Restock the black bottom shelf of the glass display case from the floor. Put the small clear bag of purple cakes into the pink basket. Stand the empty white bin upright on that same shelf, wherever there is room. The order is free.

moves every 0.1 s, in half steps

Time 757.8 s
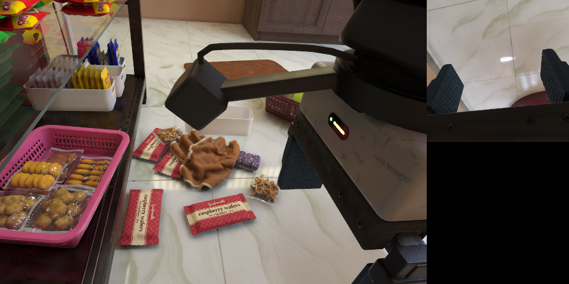C537 R524542279500600500488500599094e577347301

hold
R501504513499500502500
R502510534498500506494
R503520562496500509500
R504526583497502512490
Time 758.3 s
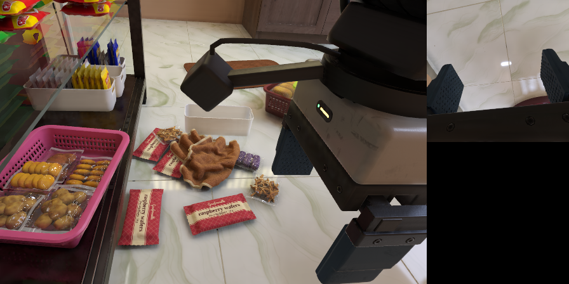C537 R524545289495600498488501599090e576348305

R507532600496502514500
R507534604496500517495
R507534607496502517500
R509534608499502516496
R509534608499502516500
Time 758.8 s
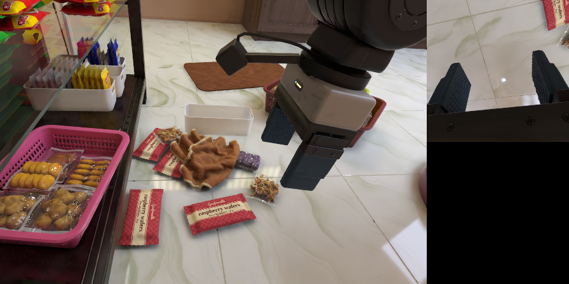C537 R526554316481598496490502599075e571352324

R506534609501500517496
R506534609501502517500e478528579
R506534609503502518495
R506534609503502518500
R507534607504502517496
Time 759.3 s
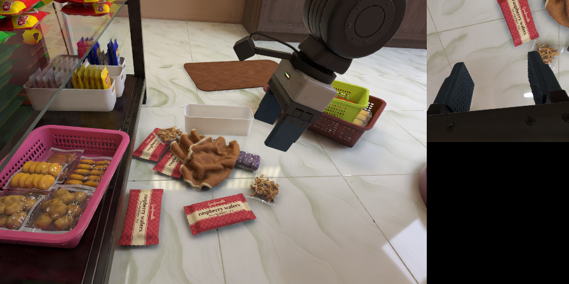C537 R528563345466594497491499600062e567360345

R509532608505502518500
R509532608505502518496
R506532609506504516500
R505534610506504516496
R508534610505502518500
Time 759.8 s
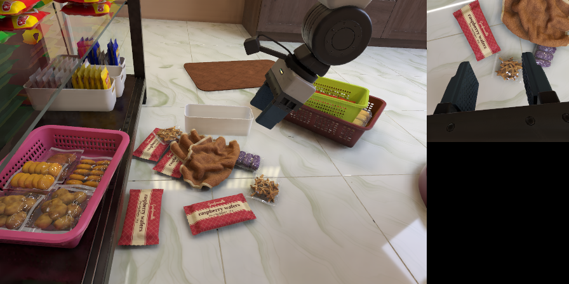C537 R530572374452588503494493600054e566371368

R509532608504502517495
R507532607501502517500
R507532607498500518496
R508534605495498518500
R506532606491498518497
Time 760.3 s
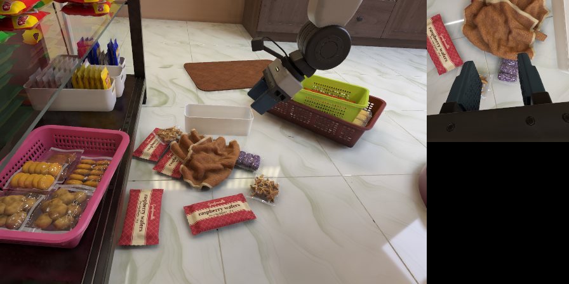C537 R531579399440580502494493600045e570383395

R508538605490498515500
R508542603491500513500
R509552596494500513500e523566601
R507560593495500511500
R508566584497500508500
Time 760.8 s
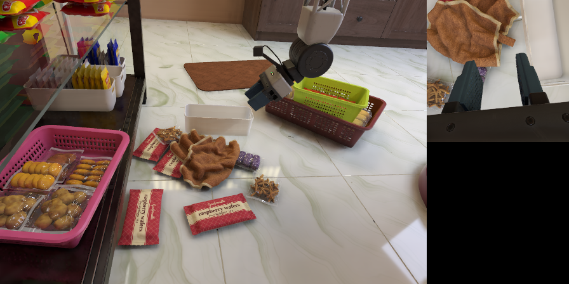C537 R533594427431572496494500600042e577400423

R506568575
R505560558501500503500
R503544540
R500524522
hold
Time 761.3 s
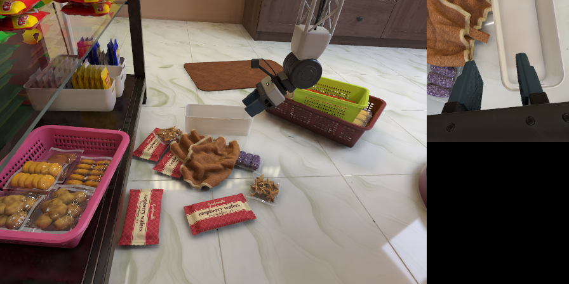C537 R535606439429571496494500600042e582414434

hold
R501500498
hold
R500500500
hold
R491508499
R478522498
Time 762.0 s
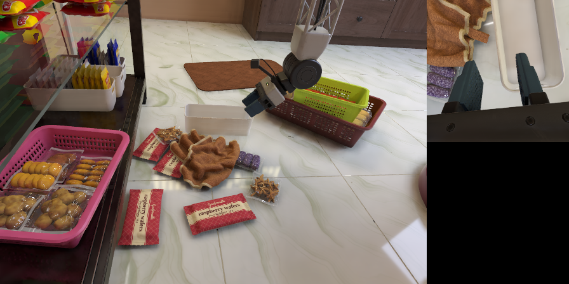C537 R534606439429571496494500600042e582415434

R467540496
R463552495
R469552497
R479540499
R491524499
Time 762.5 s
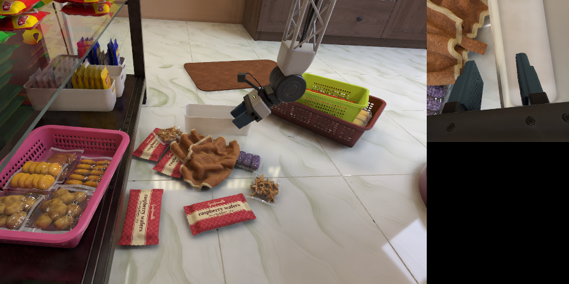C537 R526618438430571496494500600042e580427430

hold
hold
R501500498500500500460
R500502500500500500460
R500502500500500500460
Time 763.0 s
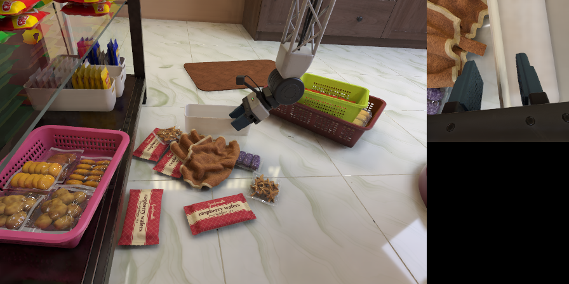C537 R526619438429571496494500600042e580428430

hold
R500498500500500500462
hold
R500500500
hold
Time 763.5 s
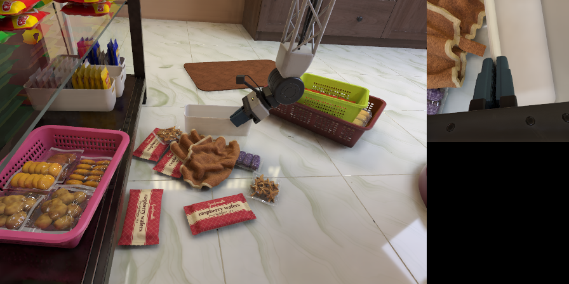C537 R525618438429571496494499600003e580428430

hold
hold
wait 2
R501482498
R501458498500500500500
R497428501
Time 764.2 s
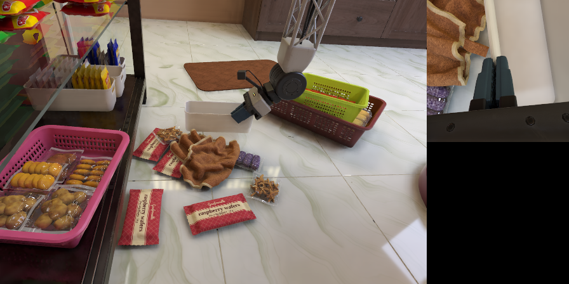C537 R526613438429571497494499600002e580424430

R493410493504500500500
R480408475506500502500
R467418455504498500500
R454440435503496499500
R441460422502496501500
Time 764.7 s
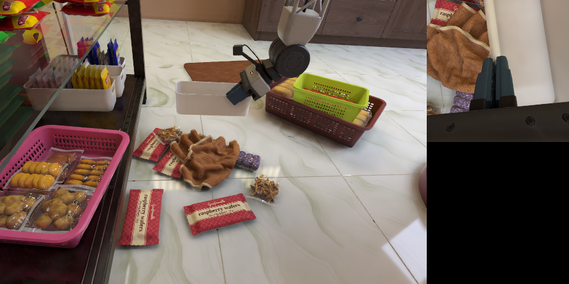C537 R518593427430571498492495600002e575403421

R441476414500496500500
R439478413500494500500
R443480418
R450482425500496500500
R462486445
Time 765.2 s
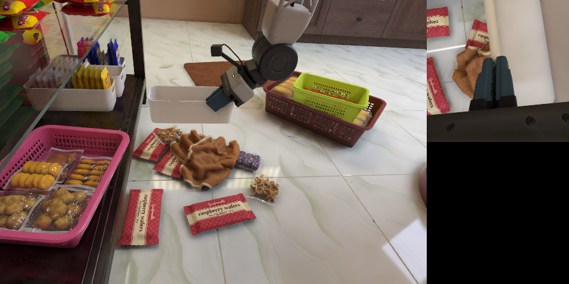C537 R503587406430571495489495599002e568399402

R473490464
R488496482
hold
hold
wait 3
R501500503
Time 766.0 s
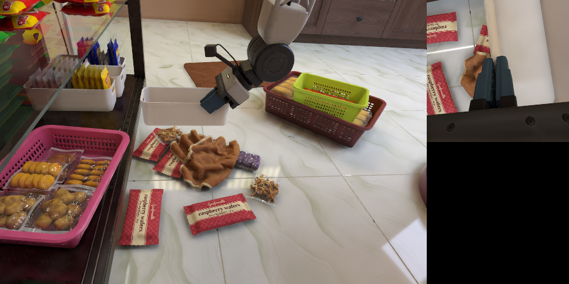C537 R501587403430571495489495599002e566398397

hold
hold
hold
R481500497
R456500495
R427502491
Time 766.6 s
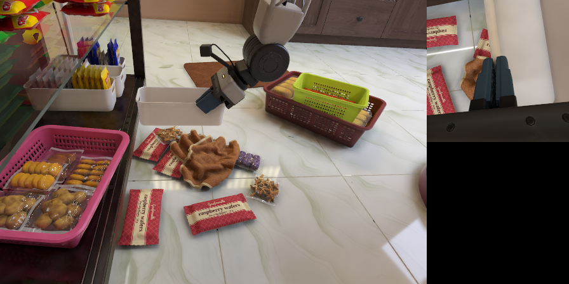C537 R497587402430571495489495599002e565399396

R409502489
R398502489
R394502487
R394502487
R392500487
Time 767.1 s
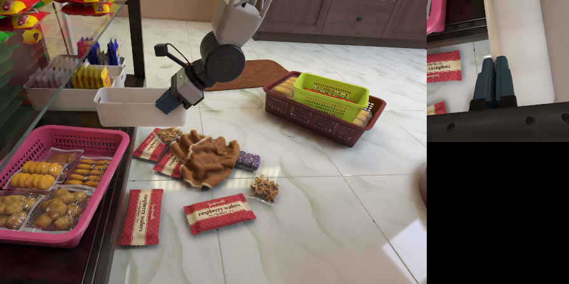C537 R471588399430571495489495599002e561406390

R392500487
R394502484
R394502487
R394502487
R394502487
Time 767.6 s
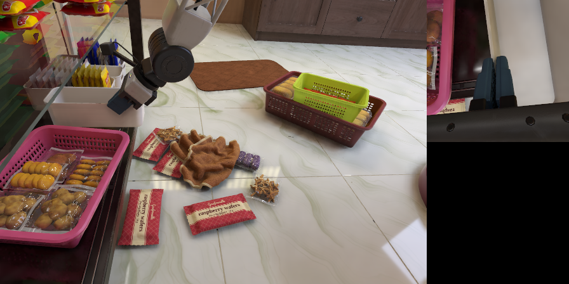C537 R442588396430571495489495599002e557419385

R399504487
R416514491
R436522492
R460526496
R477522499501500503500
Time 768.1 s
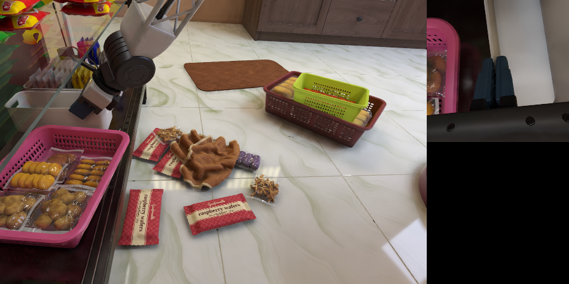C537 R422592393430571495489495599002e556436381

hold
R497504501
R500504500
hold
hold
R500500500
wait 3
R500500500500500500534
hold
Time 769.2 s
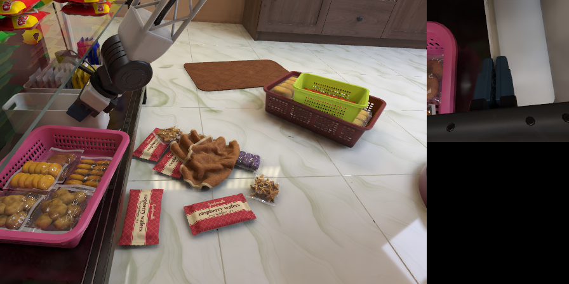C537 R421594393429571495489495599002e556439381

hold
hold
hold
hold
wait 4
R499500497
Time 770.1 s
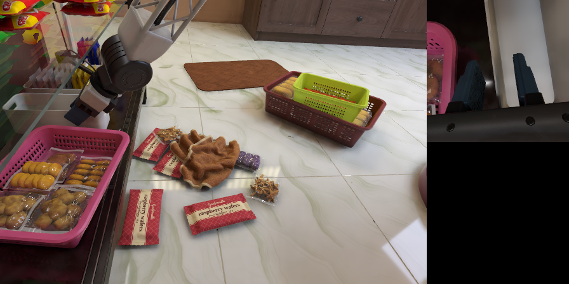C537 R421594393429571495489495599036e556439381

hold
hold
hold
R513484501498500499500
R527464503496500500500
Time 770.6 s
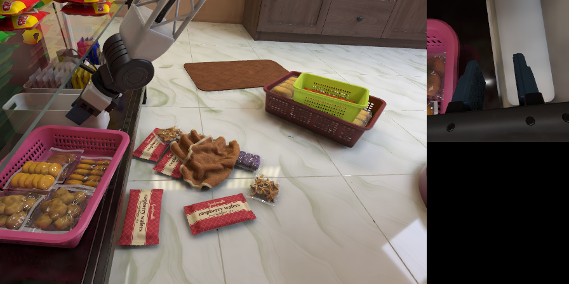C537 R423592393429571495489496599036e556437381

R540446504493498500500
R556444505494500498500
R579456510496500500500e495398518
R600478512
R615496514498500499500
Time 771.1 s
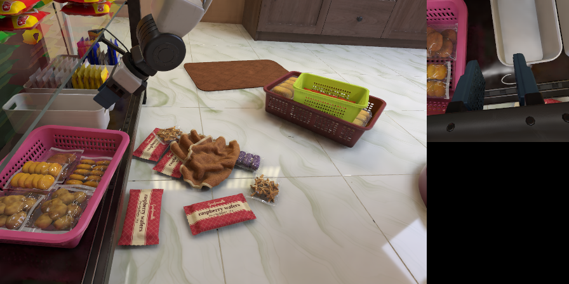C537 R442582395429570492488500599036e555413385

R614502511499502497505
R614508511499506497500
R614516511499508497512
R612524510500512496500
R612530508500516496515
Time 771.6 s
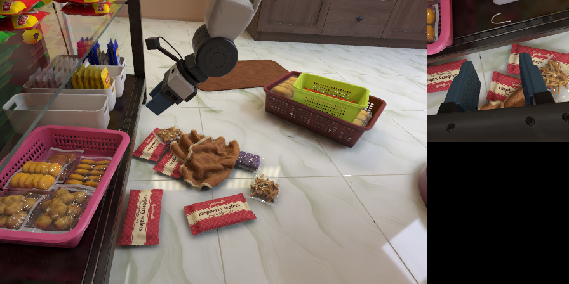C537 R472585398431572497496500600055e559402389

R611534505500518496500
R611536505502518494508
R609536504502518494500
R609536504499520494509
R609538504499520494500
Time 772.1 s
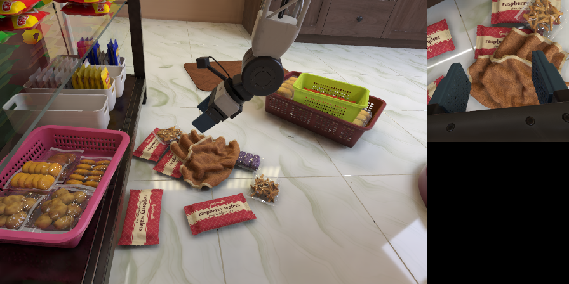C537 R498593399434575507511500599074e562403389

R609538504499520494508
R609536504500520496500
R608538505500520496506e503522502
R607544504499518494500
R602550504498516496500
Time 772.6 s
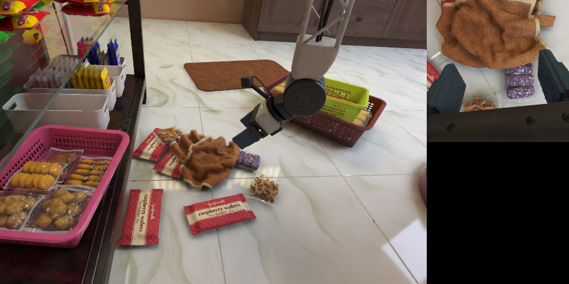C537 R529605400440578519530500595088e564408390

R593560503499510497500
R579564503501506498500
R557554503500504500500
R537540502500502500503
R513520501
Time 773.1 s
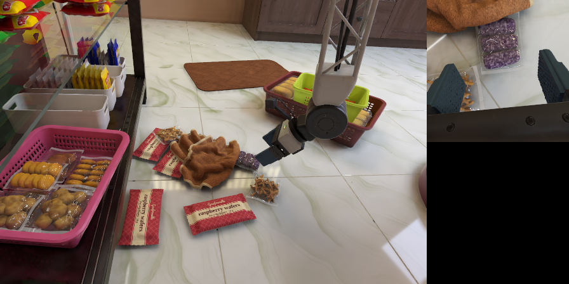C537 R545618401442578521534500594088e567422392

hold
hold
hold
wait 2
R485510505500498500500
R468522513500496500500
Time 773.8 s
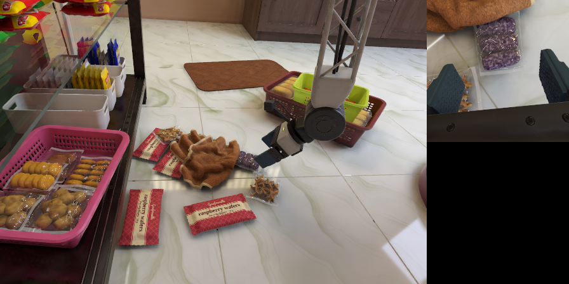C537 R544620402442579521533500594091e567424392

R456536517500494500500
R453544515
R467544510498496499500
R481532507
R491516503500500500500
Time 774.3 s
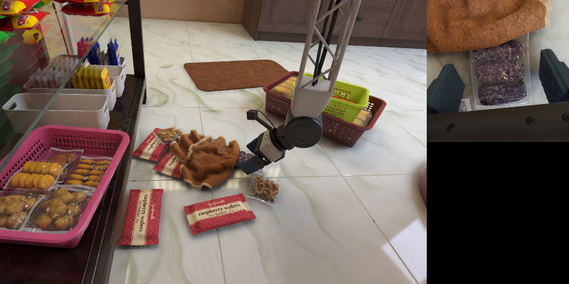C537 R535630405441579518530500595091e568433394

R496506502
hold
R500500500500500500460
R501500498500500500460
R500500500500500500460
hold
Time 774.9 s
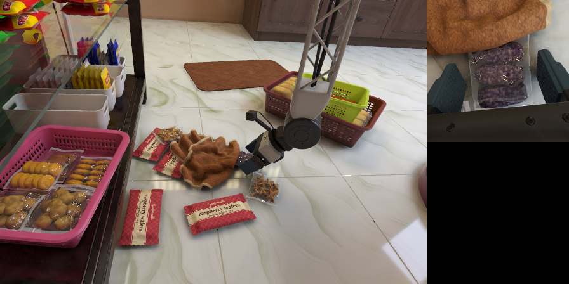C537 R535630405441579519531500595078e568434394

R500500500500500500460
R500500500500500500460
R500500500500500500490
R500500500500500500490
R500500500500500500490
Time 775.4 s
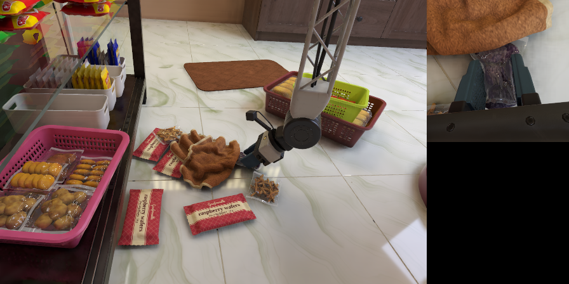C537 R535630405441579519531500595032e568434394

R500500500500500500494
hold
hold
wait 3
R503500499
R518490495
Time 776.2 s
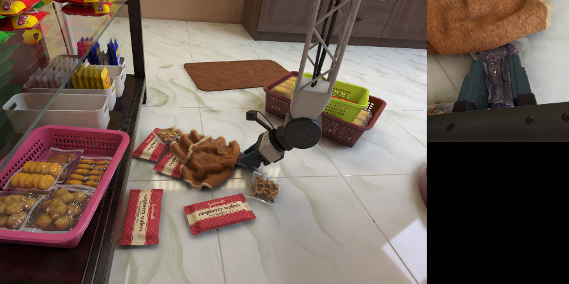C537 R535630405441579519531500595027e568434394

R533476490
R534446488
R524422489
R500410488500498500500
R481416485500496500500
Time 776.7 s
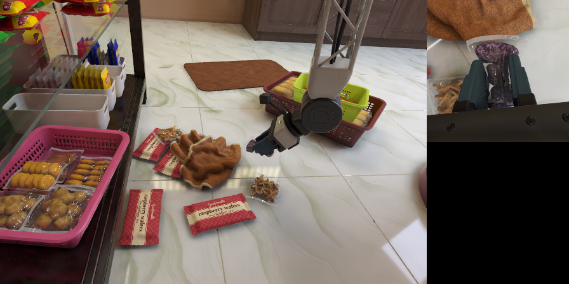C537 R540612401441579518530500595027e567419393

R472436484500494500500
R478460486
R488480492
hold
R500500500
hold
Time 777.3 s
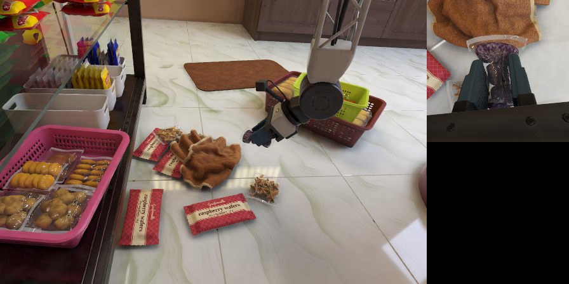C537 R536605399441579517528500596027e566409391

hold
hold
hold
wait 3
R480494490500496500500
R459486478500494500500
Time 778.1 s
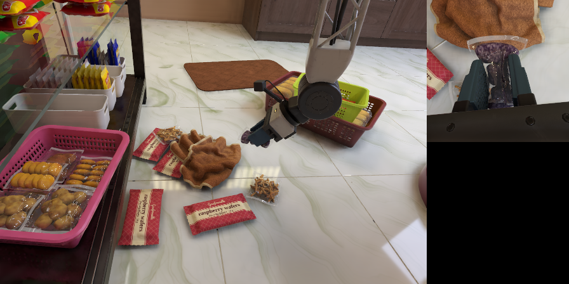C537 R534604398440579516526500597027e565409390

R435478465500492500500
R422474455500488500500e478476457
R409470449500486500500
R408470448500486500500
R403468447500488500500
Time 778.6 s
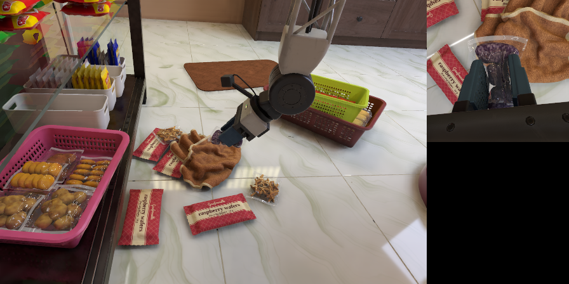C537 R515598387439579510517500599027e561403380

R403466447500488500500
R406466447500486500500
R407468449500486500500
R405468448500486500500
R407470449500488500500
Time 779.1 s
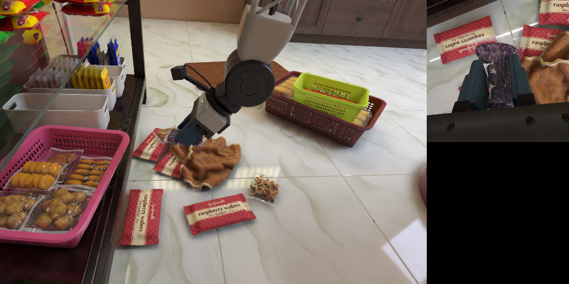C537 R487589372438579503504500600027e558399369

R402472453500488500500
R398478458500490500500
R396484466500492500500
R395488471498494499500
R397492479
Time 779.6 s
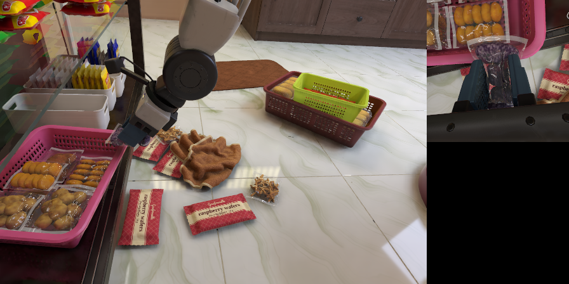C537 R460584362439579498496500600027e556401362

R406498487500498500500
R431500493
R453500499
R478500498
R493500500
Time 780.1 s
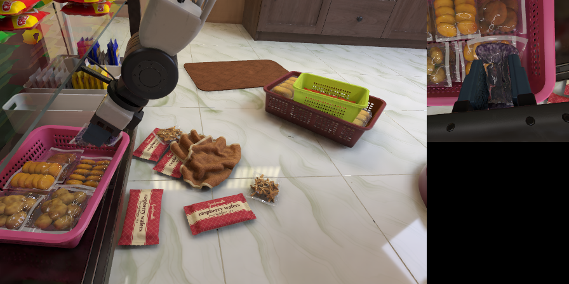C537 R446584361439579497496500600027e554409361

R500500500
hold
hold
hold
R486506500
R472514499
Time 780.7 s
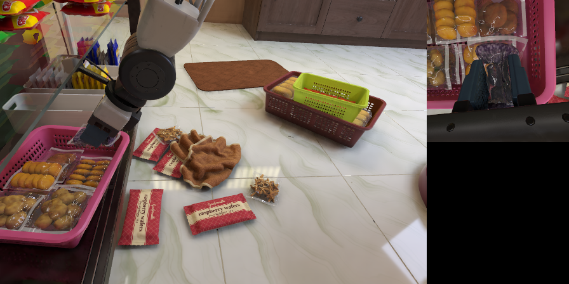C537 R445585361439579497496500600027e554410361

R468528498
R471538498
R482544498
R489540498
R497534501
